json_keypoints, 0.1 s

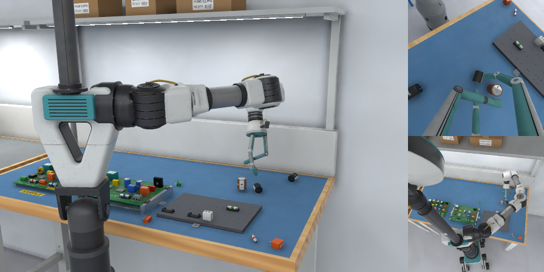R 453 -533 74, -45 -6 -89, 0 100 -7, 58, tips 0 53 154, 23 14 200, -23 13 200. Base. Camera -1045 -452 599, 97 9 -25, 8 -100 -2
{"arm": {"points": [506.9, -525.5, 180.9, 452.4, -572.2, 77.0, 452.6, -493.9, 71.3], "thumb": [0.0, 53.3, 154.0], "index": [23.0, 13.5, 199.6], "middle": [-23.4, 13.2, 199.7]}, "base": [0.0, 0.0, 0.000]}

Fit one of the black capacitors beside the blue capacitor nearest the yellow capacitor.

{"arm": {"points": [501.4, -528.7, 184.7, 469.5, -571.5, 70.3, 443.7, -497.9, 76.7], "thumb": [0.0, 53.3, 153.9], "index": [22.9, 13.6, 199.7], "middle": [-23.2, 13.2, 199.6]}}
